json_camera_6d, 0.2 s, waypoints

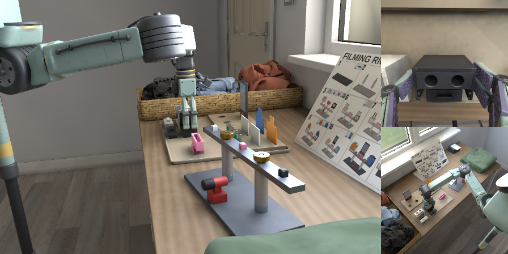R -9 -20 1191, 5 96 29, 16 28 -95, 90. Base. Camera 376, -5 -96 -29
{"arm": {"position": [-0.009, -0.020, 1.191], "rotation": [0.986, -0.091, 0.137, 0.158, 0.277, -0.948], "gripper": 0.090}, "base": [0.000, 0.000, 0.000]}

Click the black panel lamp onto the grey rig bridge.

{"arm": {"position": [-0.009, -0.017, 1.192], "rotation": [0.986, -0.093, 0.137, 0.158, 0.278, -0.948], "gripper": 0.090}, "base": [0.000, 0.000, 0.000]}
